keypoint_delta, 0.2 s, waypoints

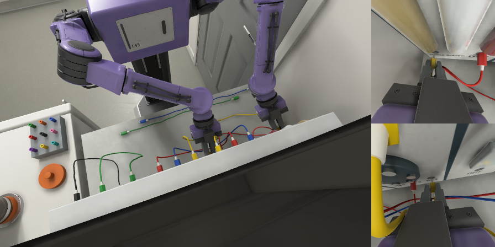R 89 665 148, 21 77 -60, -95 0 -33, 14. L 359 672 246, 50 70 -51, -87 40 -30, 14. Base. Camera 776, 0 93 37, 100 0 0

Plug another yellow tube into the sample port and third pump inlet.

R504506502496498498507499501 L501499498505498502495503499 B500500500
